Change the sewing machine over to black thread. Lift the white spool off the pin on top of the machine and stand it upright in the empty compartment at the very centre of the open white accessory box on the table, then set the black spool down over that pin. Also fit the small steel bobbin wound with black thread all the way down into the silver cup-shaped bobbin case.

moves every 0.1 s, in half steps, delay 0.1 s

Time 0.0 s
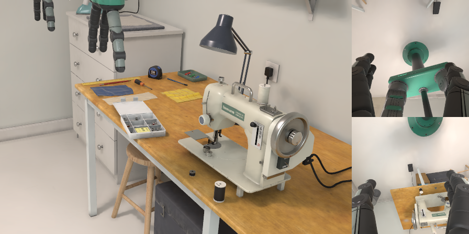C522 R472550451500600500457500590126t500425646i512574647m488574647e412477431 L419550531500600500543500410126t500575645i512426647m488426647e359480513

hold
R507502507t500506500i500494500m500494500 L499500506
R520506517501502498500t500512500i500489500m500489500 L496500514500498500500
R538510533503502495500i500489500m500489500 L491500525500494500500
R556514546504504490500t500510499i500490499m500490499 L488500538500492500500
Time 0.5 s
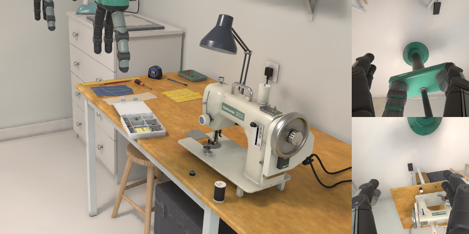C522 R476551455502600501458500591112t500435646i512564647m488564647e416478434 L418550534500600500545500411126t500575645i512426647m488426647e358480514

R567516555505506489500t500507500i500489500m500489500 L485500547500490500500
R571516563507506485500t500506500i500489500m500489500 L481500557500486500500
R577516566507506481500t500505500i500488500m500488500 L475500562500484500500
R577518566507508481500t500506500i500489500m500489500 L473500563500482500500
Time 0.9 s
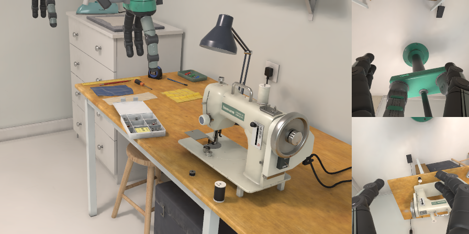C522 R492554468511599504462500593092t500443646i512552647m488552647e425480442 L414550546500600500553499415126t500575645i512426647m488426647e356480521

R577518566507508481500t500507500i500489500m500489500 L472500560502480501500
R575516565507508481500t500508500i500488500m500488500 L471500562502480501500
R577518566508508479500t500509500i500488500m500488500 L469500561500480500500
R575520565508508479500t500509500i500488500m500488500 L467500557500480500500
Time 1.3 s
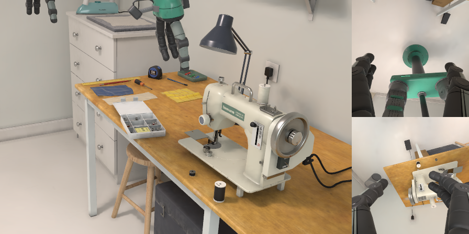C522 R509558483524597508468500595070t500451646i512538647m488538647e434484452 L407550560500600500566499424126t500575645i512426647m488426647e353480528

R574516567506508478500t500509500i500490500m500490500 L464500555502480501500
R574516567506510478500t500509500i500495500m500495500e525526558 L461500556502480501500
R576518568506508478500t500510500i500496500m500496500e530530558 L461500556500482500500
R575518565505508480500t500512500e535532554 L460500553500484500500
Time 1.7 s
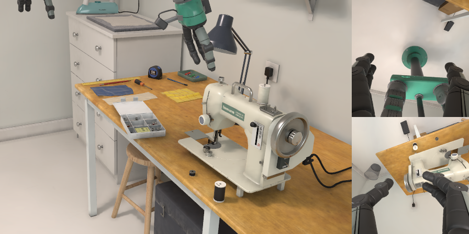C522 R526562497538592510474500597051t500462646i512530647m488530647e442490464 L399550572500600500576500435126t500575645i512426647m488426647e348480535

R576516568505508480500t500504499i500494499m500494499e537534554 L462500547500486500500
R577520566506506483500t500514497i500487497m500487497e542540554 L466500540502488501500
R577518566505506484500t500502500i500499500m500499500e546544552 L474500531502492501500
R577518566505506484500t500502500i500503500m500503500 L480500521499494502500
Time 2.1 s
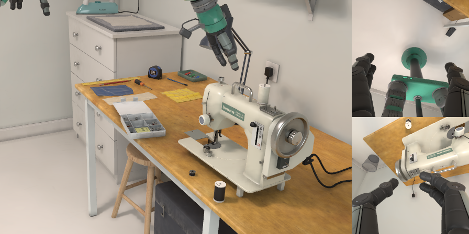C522 R543566512549587510480500598031t500474644i512521645m488521645e452499476 L391550581500600500582500442126t500575645i512426647m488426647e344480539

R574520567503502488500i500507501m500507501 L488500511
R574520567501500494500
R573524561
R567528558
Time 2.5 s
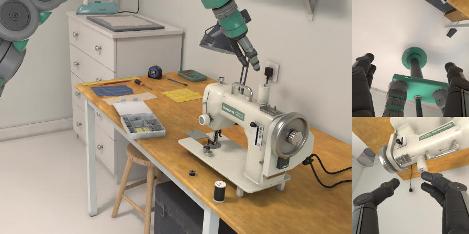C522 R559570526553585510481500598040t500471645i512528646m488528646e468512485 L390550582500600500582500443126t500575645i512426647m488426647e344480540

R555528548
R537528532e536542525
R522522518
hold
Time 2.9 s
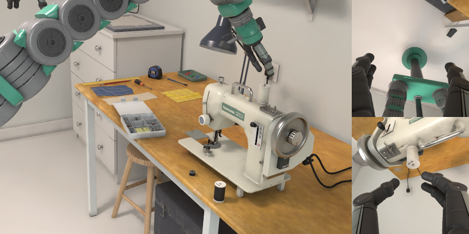C522 R567576534553584510481500598040t500471645i512528646m488528646e478523491 L390550582500600500582500443126t500575645i512426647m488426647e344480540

L500500500
hold
R500500500
R500508500
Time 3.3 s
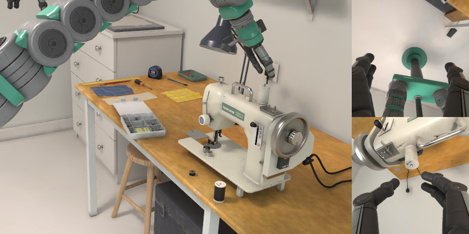C522 R568576534553584510481500598040t500471645i512528646m488528646e478523491 L390550582500600499582500443126t500575645i512426647m488426647e344480540

R499522502
R498538503
R498554503
R500552504
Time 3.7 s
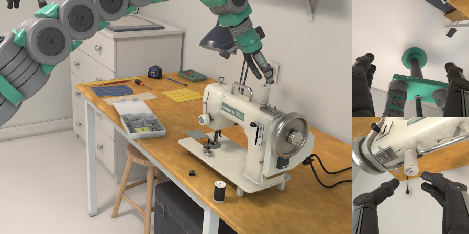C522 R568584535553584510481500598040t500471645i512528646m488528646e478524492 L390550582500600499582500443126t500575645i512426647m488426647e344480540

R499540502
R498526499
R500510500
hold
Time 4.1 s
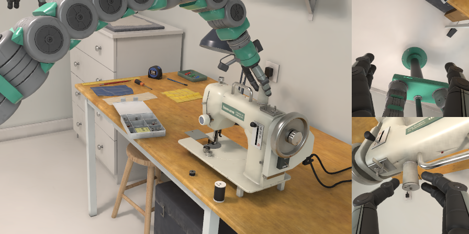C522 R567590535553584510481500598040t500471645i512528646m488528646e478526493 L390550582500600499582500443126t500575645i512426647m488426647e344480540

hold
Rt500501500i500498500m500498500
Rt500504500i500496500m500496500
hold
Rt500504500i500496500m500496500
Rt500504500i500496500m500496500
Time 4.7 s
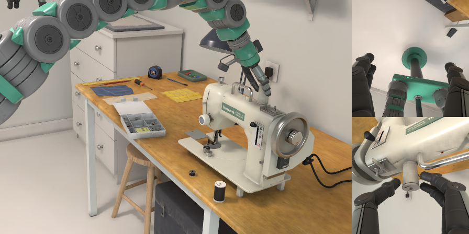C522 R567590535553584510481500598033t500474645i512525646m488525646e478526493 L390550582500600499582500443126t500575645i512426647m488426647e344480540

Rt500504500i500496500m500496500
Rt500504500i500496500m500496500
Rt500504500i500496500m500496500
Rt500500501i500501500m500501500
Rt500504498i500497499m500497499
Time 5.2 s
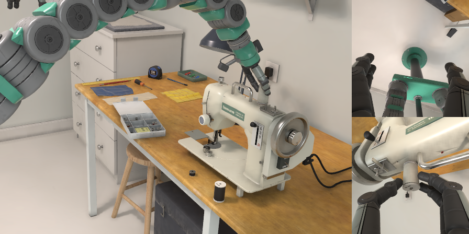C522 R567590535553584510481500598026t500478646i512521647m488521647e478526493 L390550582500600500582500443126t500575645i512426647m488426647e344480540

Rt500510497i500493498m500493498
Rt500513495i500490497m500490497
hold
Rt500512496i500490497m500490497
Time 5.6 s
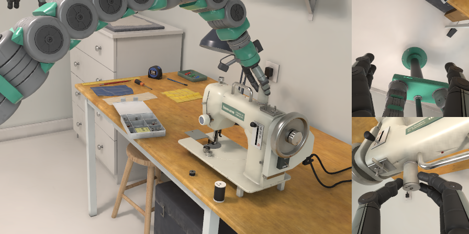C522 R567590535553584510481500598024t500479645i512520646m488520646e478526493 L390550582500600499582500443126t500575645i512426647m488426647e344480540

hold
hold
R500482500
R500462500
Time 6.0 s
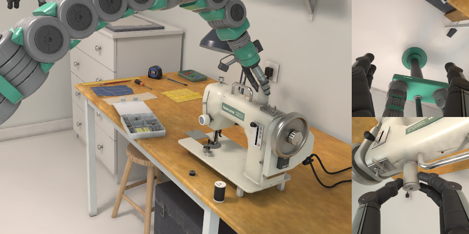C522 R567590535553584510481500598024t500479645i512520646m488520646e478525492 L390550582500600500582500443126t500575645i512426647m488426647e344480540

R500442500
R500434500
R496440502
R487456506500498500500
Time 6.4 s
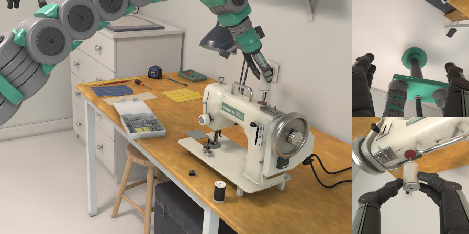C522 R567576535554584511481500598024t500479645i512520646m488520646e478522492 L390550582500600500582500443126t500575645i512426647m488426647e344480540

R469476516
R450492528500496500500
R431510542500492500500
R418520548500492500500
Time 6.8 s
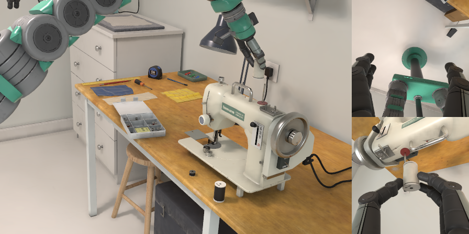C522 R559573539553584512478500598024t500479645i512520646m488520646e469517494 L390550582500600499582500443126t500575645i512426647m488426647e344480540

R415526553500492500500 L499500502
R419532555499490502500
R418536557499488502500
R422540558500488500500
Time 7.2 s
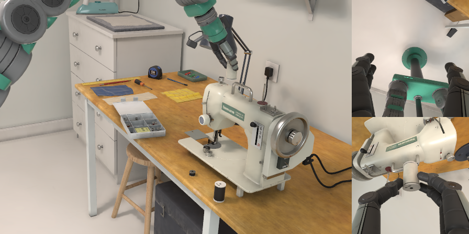C522 R541579552553584516471500596024t500479645i512520646m488520646e454514500 L390550582500600499582500443126t500575645i512426647m488426647e344480541

R424542559500488500500
R424540561500488500500
R425546560501488503500
R431546563501486503500
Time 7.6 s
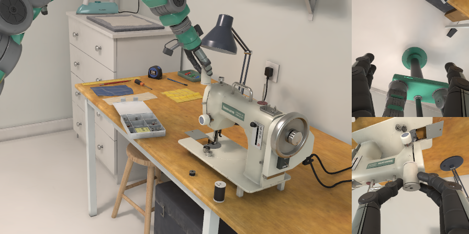C522 R524589565551584520463500593024t500479645i512520646m488520646e443516508 L390550582500600500582500443126t500575645i512426647m488426647e344480541

R433548562499486502500
R432552561500486500500
R433552562500486500500
R437552564502488501500
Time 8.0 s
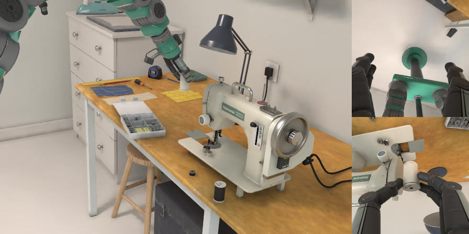C522 R509600578548584525453500588024t500479645i512520646m488520646e435522516 L390550582500600500582500443126t500575645i512426647m488426647e344480541

R438554565502488501500
R440556566500486500500
R443556566500488500500
R445560567500488500500
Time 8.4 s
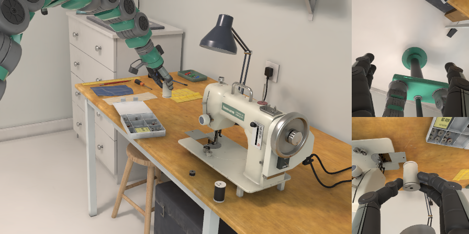C522 R495612593546584529445500584024t500479645i512520646m488520646e429531525 L390550582500600500582500443126t500575645i512426647m488426647e344480541

R447560566502488501500
R447562566502490501500
R450564565500490500500e493566534
R452564567502490501500e499572532
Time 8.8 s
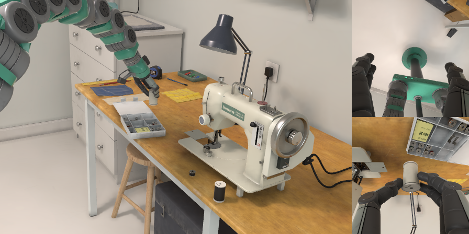C522 R483625608543584533439501579024t500479645i512520646m488520646e427544534 L390550582500600500582500443126t500575645i512426647m488426647e344480540

R458568561502492501500
R464564555
R476552539
R485538524503498499500
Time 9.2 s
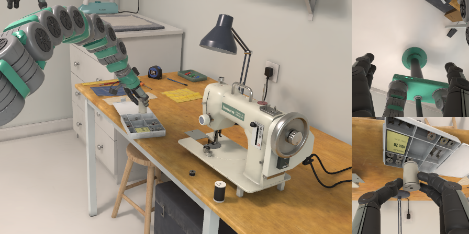C522 R474639621542584535436500577024t500479645i512520646m488520646e428558541 L390550582500600500582500443126t500575645i512426647m488426647e344480541

R494522510
R498506503500498500500
hold
hold
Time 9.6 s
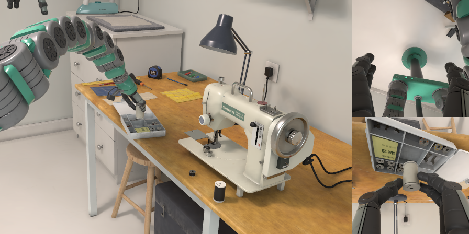C522 R473643623541584535435500576024t500479645i512520646m488520646e428561541 L390550582500600500582500443126t500575645i512426647m488426647e344480541

R499512502
R496526502501500503500
R496540502
R499546502499500502500
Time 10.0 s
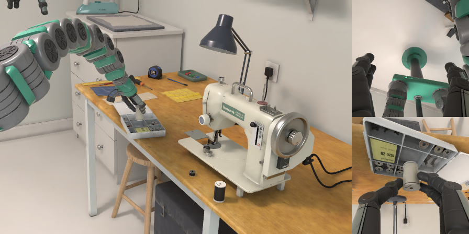C522 R473647623540584536435499576024t500479645i512520646m488520646e429564542 L390550582500600500582500443126t500575645i512426647m488426647e344480541

R498538499499500502500
R498524499
R501512498
hold
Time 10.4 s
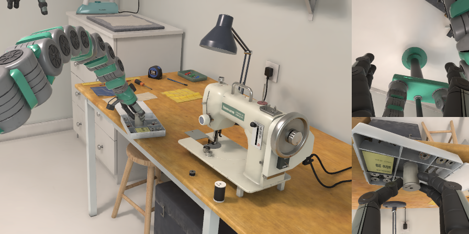C522 R472654623540585535435499576024t500479645i512520646m488520646e430568543 L390550582500600500582500443126t500575645i512426647m488426647e344480541

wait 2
Rt500506498i500495499m500495499
Rt500499500i500499500m500499500
Ri500501500m500501500
Rt500499500i500502500m500502500
Rt500499500i500503500m500503500
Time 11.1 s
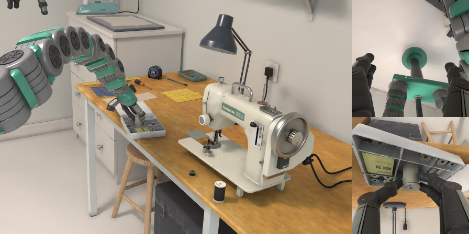C522 R473654623540585535435499576027t500477645i512521647m488521646e430568543 L390550582500600500582500443126t500575645i512426647m488426647e344480541

Rt500498500i500503500m500503500
Rt500494500i500505500m500505500
Rm500505500
hold
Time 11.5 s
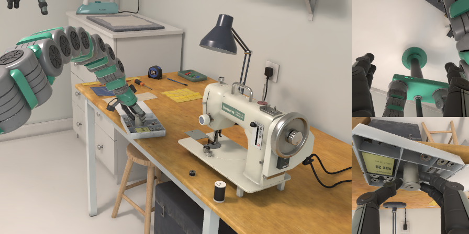C522 R473654623540585535435499576034t500474645i512525647m488525647e430568543 L390550582500600500582500443126t500575645i512426647m488426647e344480541

Ri500502500
R500492500
R500474500
R501462498
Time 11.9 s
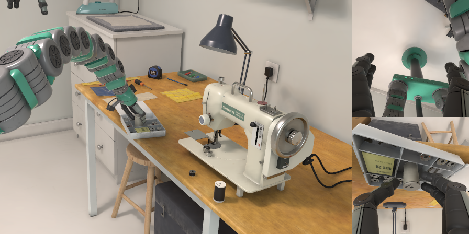C522 R473653623540585535435499576039t500471645i512528647m488528647e430566543 L390550582500600499582500443126t500575645i512426647m488426647e344480541

R504458493
R511460483500502500500
R518466471500504500500
R527476453
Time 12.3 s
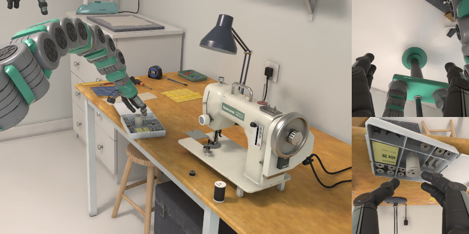C522 R474644620540585535436499577040t500471645i512528647m488528647e429558540 L390550582500600499582500443126t500575645i512426647m488426647e344480541

R538482434498504499500
R547484423500506500500
R550492416500508500500
R552492412498508499500
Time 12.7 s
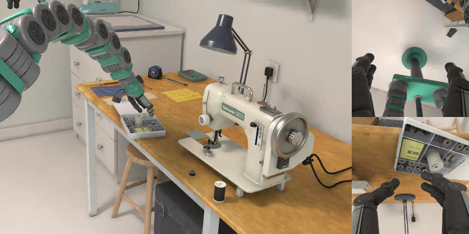C522 R483640605541584534438498579040t500471645i512528647m488528647e428548533 L390550582500600499582500443126t500575645i512426647m488426647e344480541

R552498408498508499500
R554498409498510499500
R553500411498510499500
R553500411498510499500
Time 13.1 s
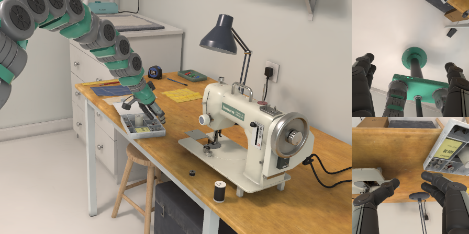C522 R495640585544584531444499583040t500471645i512528647m488528647e432541525 L390550582500600499582500443126t500575645i512426647m488426647e344480541

R553500411500510500500
R554498413500510500500
R551502409498510499500
R553500411498510499500
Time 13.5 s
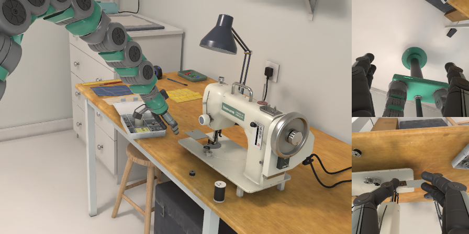C522 R507640565546584528450499586040t500471645i512528647m488528647e441537515 L390550582500600499582500443126t500575645i512426647m488426647e344480541

R553500411498510499500
R554502409498510499500
R553500411499508497500
R553498411499508497500
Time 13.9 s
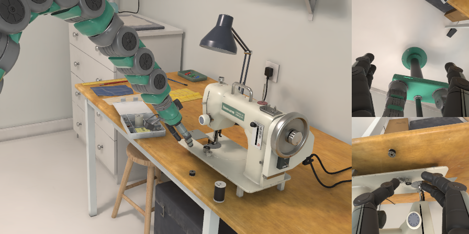C522 R518640546548584525455499589040t500471645i512528647m488528647e450534504 L390550582500600499582500443126t500575645i512426647m488426647e344480541

R551500409498508499500
R551502409499508502500
R553502411500508500500
R551502414
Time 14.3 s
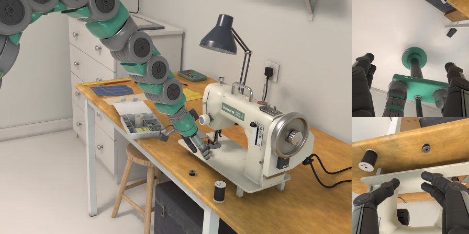C522 R530640526549584522460499592040t500471645i512528647m488528647e461532490 L390550582500600499582500443126t500575645i512426647m488426647e344480541

R549504417498504499500
R539508433
R526514455
R515514476
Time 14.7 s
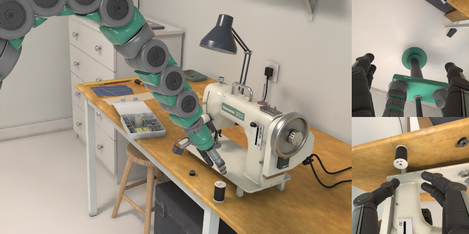C522 R539641510550584520463500593040t500471645i512528647m488528647e469533479 L390550582500600499582500443126t500575645i512426647m488426647e344480541

R506506490
hold
hold
hold
